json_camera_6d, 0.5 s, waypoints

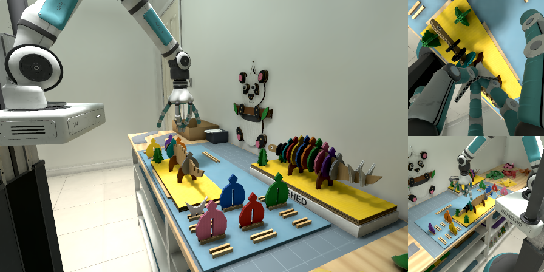R -94 -49 932, 1 97 23, 40 20 -89, 2, tips 0 -9 146, 90 -29 145, 6 7 147, -6 7 146, -89 -29 145. Base. Camera 371, -1 -97 -22
{"arm": {"position": [-0.094, -0.049, 0.932], "rotation": [0.915, -0.102, 0.391, 0.404, 0.204, -0.892], "gripper": 0.002, "thumb": [0.000, -0.009, 0.146], "index": [0.090, -0.029, 0.145], "middle": [0.006, 0.007, 0.147], "ring": [-0.006, 0.007, 0.146], "little": [-0.089, -0.029, 0.145]}, "base": [0.000, 0.000, 0.000]}

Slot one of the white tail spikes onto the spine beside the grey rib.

{"arm": {"position": [-0.043, -0.001, 0.746], "rotation": [0.914, -0.100, 0.392, 0.404, 0.186, -0.895], "gripper": 0.008, "thumb": [0.000, 0.011, 0.132], "index": [0.089, -0.029, 0.145], "middle": [-0.008, -0.011, 0.131], "ring": [0.006, -0.009, 0.132], "little": [-0.089, -0.029, 0.145]}, "base": [0.000, 0.000, 0.000]}
